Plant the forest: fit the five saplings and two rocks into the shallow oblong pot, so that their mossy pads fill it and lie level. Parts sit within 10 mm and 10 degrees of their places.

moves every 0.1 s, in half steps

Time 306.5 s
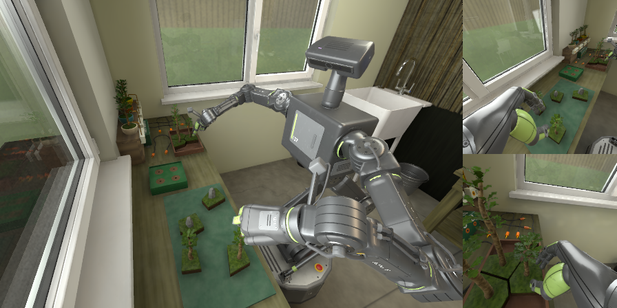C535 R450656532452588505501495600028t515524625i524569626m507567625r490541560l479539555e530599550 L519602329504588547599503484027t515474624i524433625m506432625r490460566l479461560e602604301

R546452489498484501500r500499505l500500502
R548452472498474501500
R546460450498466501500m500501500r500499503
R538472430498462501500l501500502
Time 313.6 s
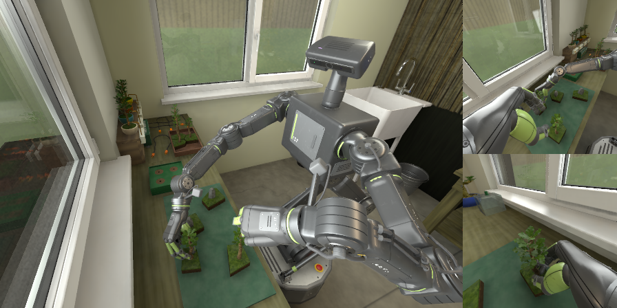C535 R470661343546581463437500422006t515534625i524555626m506556625r490540566l479539559e503611443 L519602329504588547599503484027t515474624i524433625m506432625r490460566l479461560e602604301

Rt501514496i499493498m500498498r500500497l501500497
hold
R501488502t501511497r500500497
R502476504t501510497m500496498r500500497l501500497
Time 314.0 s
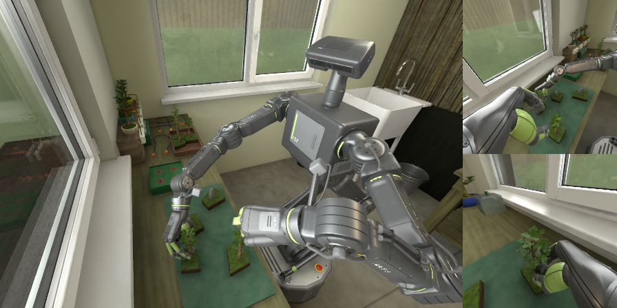C535 R470660342546581463437500422003t515537624i524554626m506557625r490540563l479539556e503611443 L519602329504588547599503484027t515474624i524433625m506432625r490460566l479461560e602604301

R502460504
R502450504m500495498r500500497
R502456504500498500500t501511496m499494497r500500497l500500498
R502470504t501512496i498494498m499493497
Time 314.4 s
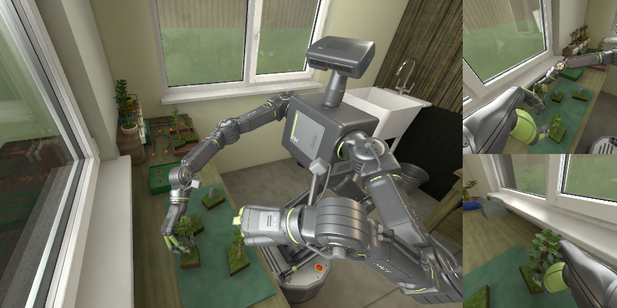C535 R470652343546581463438500422002t515538624i524553625m506557625r491540559l479539553e500607445 L519602329504588547599503484027t515474624i524433625m506432625r490460566l479461560e602604301

R503484501t502513496i498493498r500501498l500501498
R501492502r500501498
Rl500501499
Rm500492496r499501499l500501499
R502494504
